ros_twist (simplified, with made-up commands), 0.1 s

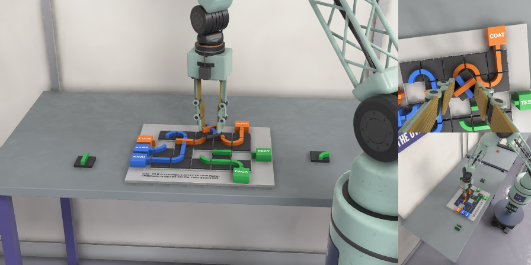R 453 -551 88, -2 0 -100, -97 25 2, 46. Base. Camera 355 1166 926, 7 -89 -45, -100 -8 0

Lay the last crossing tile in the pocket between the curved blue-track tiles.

twist: {linear: {x: 0.210, y: 0.024, z: 0.008}, angular: {x: -0.04, y: 0.08, z: -0.69}}
gripper: {position: 0.037}
cmd_vel: {linear: {x: 0.000, y: 0.000}, angular: {z: 0.00}}
